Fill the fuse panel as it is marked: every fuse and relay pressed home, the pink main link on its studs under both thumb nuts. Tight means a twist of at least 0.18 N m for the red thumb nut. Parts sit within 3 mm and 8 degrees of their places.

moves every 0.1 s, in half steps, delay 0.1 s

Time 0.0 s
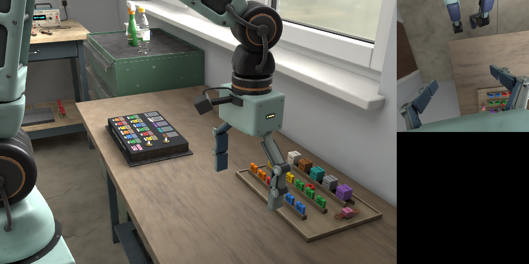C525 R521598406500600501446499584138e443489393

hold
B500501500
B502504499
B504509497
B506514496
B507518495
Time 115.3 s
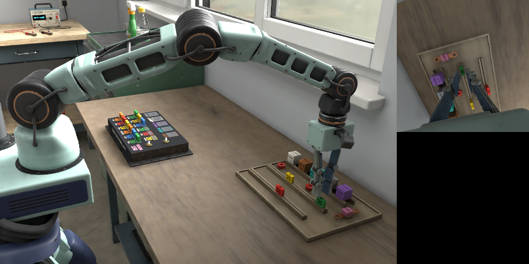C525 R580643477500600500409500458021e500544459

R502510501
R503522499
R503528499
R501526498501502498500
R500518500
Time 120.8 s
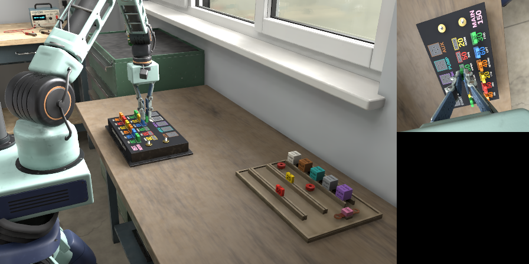C525 R452638589499600499409499459007e447516517

R501508498
R500504500
hold
hold
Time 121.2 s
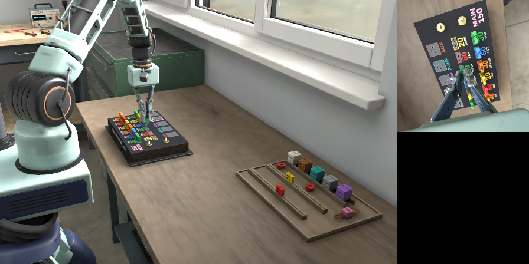C525 R452639589499600499409499459007e447517518

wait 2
R502504501
R502510501
R502512501
R500510500
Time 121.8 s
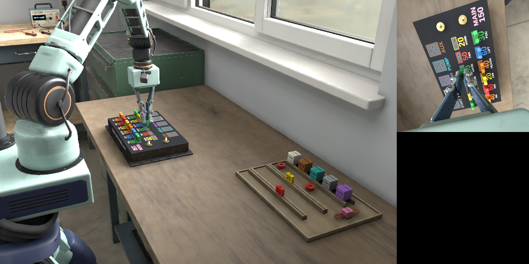C525 R453641589499600499409499459007e448518519

R500510500
R500510500
hold
hold
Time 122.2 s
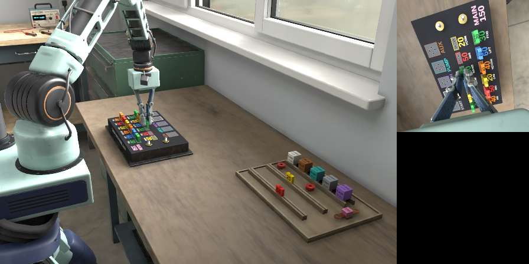C525 R453642588499600499409499459007e448519520

hold
R500516500
R500528500
R499530502
R499528502
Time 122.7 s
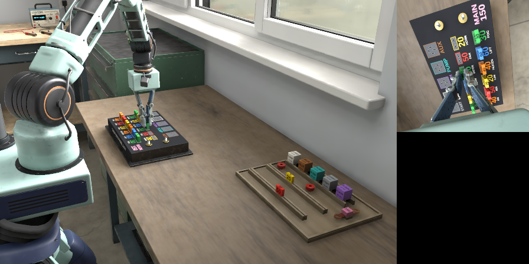C525 R453644588500600500409499459007e448520521

R499522502
R500518500
R500508500
R500500500
